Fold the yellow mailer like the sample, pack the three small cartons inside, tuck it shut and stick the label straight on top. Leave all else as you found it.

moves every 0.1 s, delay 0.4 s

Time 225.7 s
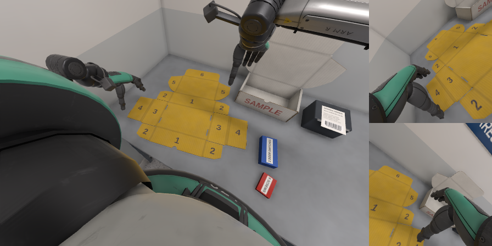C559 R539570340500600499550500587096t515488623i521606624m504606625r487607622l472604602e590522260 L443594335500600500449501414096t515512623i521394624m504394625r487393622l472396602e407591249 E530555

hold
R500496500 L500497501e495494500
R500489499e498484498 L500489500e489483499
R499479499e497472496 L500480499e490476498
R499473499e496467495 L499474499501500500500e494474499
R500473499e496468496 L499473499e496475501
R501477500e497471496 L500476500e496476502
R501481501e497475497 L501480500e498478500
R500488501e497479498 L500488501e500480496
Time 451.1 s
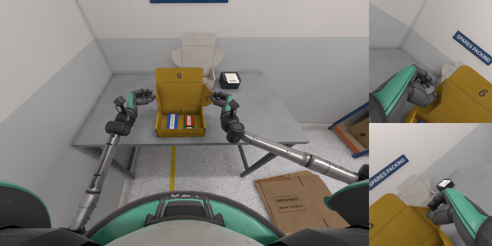C553 R529598360436522574574492566000t514542624i520554625m504553625r487553621l473551609e606577257 L460596362576522561561509421019t515471624i521437625m504437625r488436621l473434610e423604231 E500552

Rm497490496r500498500 L506497507499514503500t502508500i500495500m500496500r500495500l500495500
L507497505500511502500i500496500m500496500r500496500l500496500
Rm500488493 L500499504499507501500t502503501
Rm501487492r501496499 L499500503499504501500t502500501
L499500503499504501500t502497501
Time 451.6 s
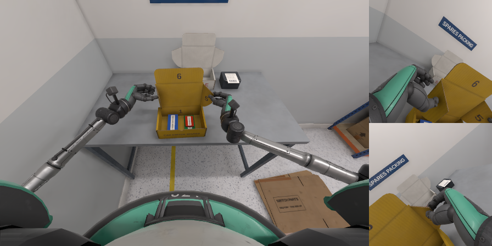C553 R529598360436522574574492566000t515542624i520554625m507553625r487553621l473551609e606577258 L463595364589529535534511406040t514484624i521429625m504429625r488428621l473426610e391584249 E500552

Rm498489495 L503500501499506501500t502495501
L503498503500506502500t502495500
L508499504500509502500t502495500
Rt506539476m500488493r501496498 L515500505500514503500t502496500
L514500505499514503500t500494500i500506500m500505500r500505500l500504500
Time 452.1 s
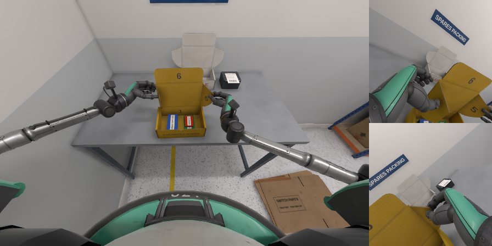C553 R528598360436522574574492567000t515542624i521554625m508553625r487553622l473551609e605577258 L465595366592531523521510403048t515488624i521425625m504425625r488425621l473423610e381558264 E500552

L510500503t500490500i500512500m500511500r500511500l500509500
L506501500499502501500i500512500m500512500r500512500l500510500
L505500499t500502500i500513500m500512500r500512500l500511500
L504500499t500493498i500505498m500500499r500505500
L505500500t501491498i500502498
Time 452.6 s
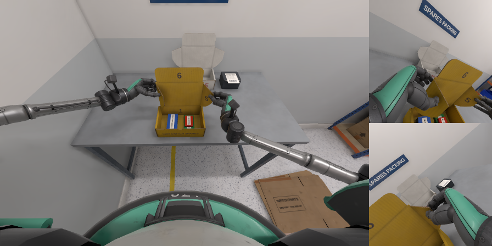C553 R529598360436522574574492566000t515542624i521554625m506553625r488553621l473551609e606577257 L469595367593535506502511401040t515482625i521427626m504426625r488426622l473423610e385544276 E500552

L506500500t501486498i500502499m500499500r500503500l500504500
L506500500i500505499m500502500
Li499507499m500503500r500502499
L502500499t501492498i499508498m500503499r500503499l500502500
Lt501491498i500508498r500503499
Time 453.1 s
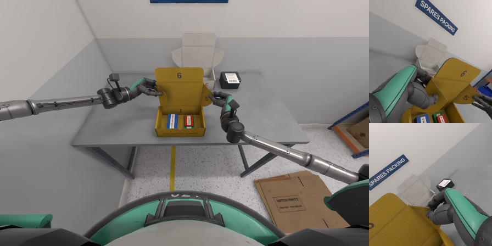C553 R529598360436522574574492566000t515542624i521554625m506553625r488553621l473551609e606577258 L471596367593536503500510400023t515475624i521437625m504436624r488440622l473438610e386544278 E500552

Lt501490498i500508498m500503500r500501500
Lt501489497r500501500l500501500
Lt501489497i499508498m500503500l500502500
Lt501489496i499509497m500503499
Lt501490497i500510497m500503499r500501500l500502500
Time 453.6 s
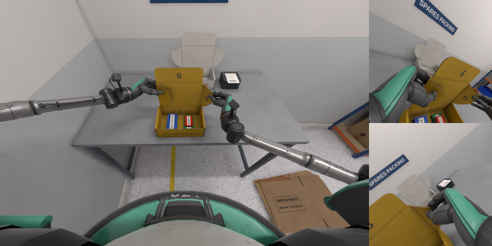C553 R528598360436522574574492567000t515542624i521554625m506553625r488553621l473551609e606577258 L472596367593536504500510401012t515468623i521441625m504439624r487443621l473442610e386544278 E500552

Lt501489496i500510496m500503499l500502500
Lt501488496i500511496m500503499r500502500
Lt501486495i499512496m500503499l500502499
Lt501485494m500503499r500502499
Lt501483494i499514495m500504499r501502499l500501500
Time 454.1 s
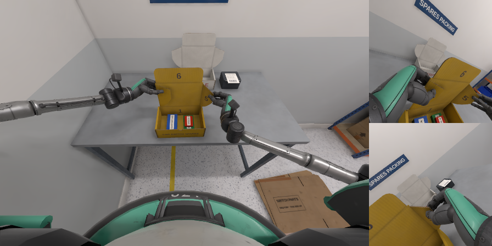C553 R528598360436522574574492567000t515542624i521554625m506553625r488553622l473551609e606577257 L472596367593536504500510400002t516462623i521445625m504445623r487445621l473445610e386545278 E500552

Rt507539476 Lt501482493
Lt501480492i499515494m501505498l500501500
Lt501479491i498517493m501506498r500501500l500502500
Lt501478491
Lt501476490i498518492m500506497
Rt503521491i499486494m499494497r500498499 Lt502475489m500506497r500502499
Rt499500500i500499500m500499500r500499500 Li496518492
Rt500499500i500501500m500501500r500501500l500501500 Lt500472487m500506497
Rt500499500i500502500m501501500r500501500l500502500 Lt499471486i491518491
Rt501499499i500502499m500502499r500502499l500503500 L501499500t499469485
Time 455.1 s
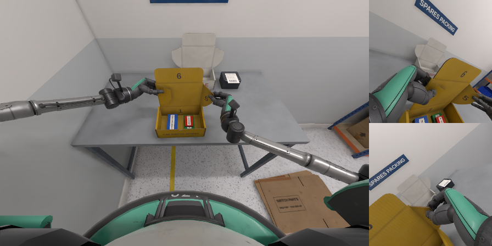C553 R529598360436522574574492567000t515542624i521554625m506554625r488553622l473551609e606577257 L472596367593536504500510400001t517462623i525446625m504447624r488447621l473448609e386544278 E500552

Rt500498499i500502499m500502499r500503499l500504500 Li492519490m501507497r500502499
Rt500492500i500507500m500507500r500507500l500509500 Lt500472487i495519491m501507497
Ri500509500m499507500l500509500 Lt500473487
Rt500495501i500505501m498505501l500508500
Ri500500501m498501500 Lt502473488i499519491m500507496
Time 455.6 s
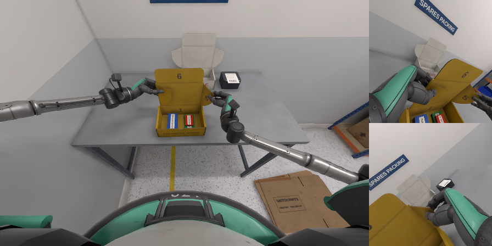C553 R528598360436522574574492567003t515539623i521557625m506557625r487556621l473554609e605577257 L472596367593536504500510400001t517462623i524446625m504447624r488447621l472448609e386544278 E500552

R505500497i500497500m499499500
R513502493501499500500
R521502492501498500500t500505500i500495500m500495500r500495500l500496500 Lt503471486m501508495
R524501494501498501500 Lt504467483i500522489m501509495r501503499
R523498503t500502500i500498500m500498500l500496500 Lt505464480i500524488m501510494
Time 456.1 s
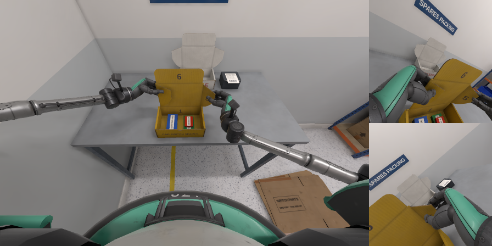C553 R528598360436522574574492567017t515532624i521563626m504563625r487563622l473564609e605577258 L472596367593536504500510401001t515462623i520446625m504447624r488447620l472448609e386544278 E500552

R519496515501499500500t501509497i500495498m500497499 Lt505462479i499525487m501511494r501504499l501502499
R512495526t500501500i500498500m500498500
R502497530500500500500t501506498i500497499m500498499 Lt504465481i499524488
R492500522t501511496i499494498m500497499 Lt503472486i498520490m502508495r500503499
R484501505t500497501i500501501m500500501 Lt503468484i498522489m502510495l500501500
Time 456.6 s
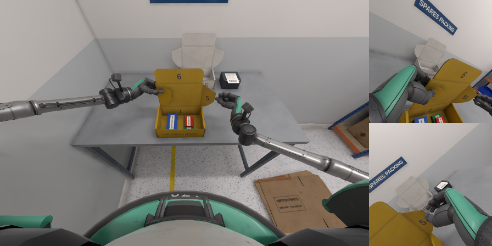C553 R539598359434520573573492568008t515536624i521558625m504559625r487558622l473560609e611572253 L472596367593536504500510401000t515462623i520446625m503447624r488447621l472448609e386545278 E500552

R481501491m500501501 Lt504464480i498524487m502511494r500504498
R482500485i500502501 Lt503470485i498521489m501509495r500503499
R484500485 Lt502474488i498519491m501508496l500499500
R483500487t500497501
R482500490 Lt503470485i499521490m502509495r501504499
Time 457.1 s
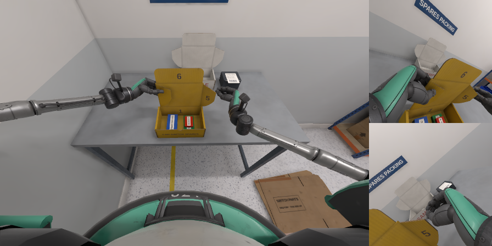C553 R537598367434520572572492569000t515541623i521556625m504556625r487558622l473559609e608574257 L472596367593536504500510401000t515462623i522446626m503447624r488448621l472449609e387544278 E500552

R481500492 Lt502474488i499519491m501508495r501503499l501501500
R484500496500498499500t500494500i500503500m500503500r500503500l500503500 Li499519491
R490500500499494499500 Lt503470485i500521490m501509495r501504498
R495499505499490498500t500490501i500504500m500505500r500504500l500504500 Lt504466482i501523488m502511494r500505498
R498499507499486497500t500489501i500504500m500504500r500504500l500504500 Lt504463479i499525486m501512493l500501500
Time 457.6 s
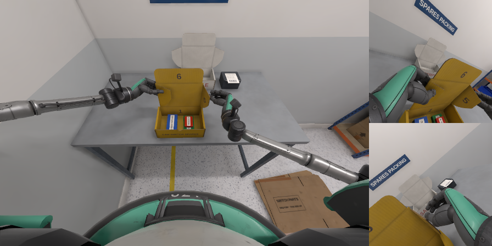C553 R528598361434520572572492568005t515537624i521557626m504557625r487558622l473559609e605577257 L472596367593536504500510401001t515462623i520446625m504447624r488448621l472449609e386544278 E500552

R500498508499484497500t500488501i500505500m500505500r500505500l500505500 Lm499511494
R500498508499483497500t500488501i500505500m500505500r500505500l500505500 Lt504463479i498525487r501505498l499500500
R499497508499483496500t500488501i500505500m500504500r500504500l500504500 Lm502511493r501506497
R498497507499483496500t500488500i500505500m500505500r500505500l500505500
R497497507499483496500t500488500i500505500m500505500r500505500l500505500
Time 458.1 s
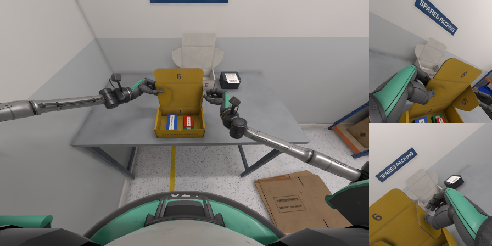C553 R524598362424523561561490579015t515532624i521562626m504562625r487563622l473565609e606575259 L472596367593536504500510401000t515462623i521446625m504447624r487448621l473449609e386544278 E500552

R495497508499484496500t500489500i500505500m500505500r500505500l500505500
R492497508499483496500t501490500i500505500m500505500r500505500l500505500
R489498507499482496500t501492500i500504500m500504500r500504500l500504500
R486499507499481496500t502495500
R484499507499481496500t502499500
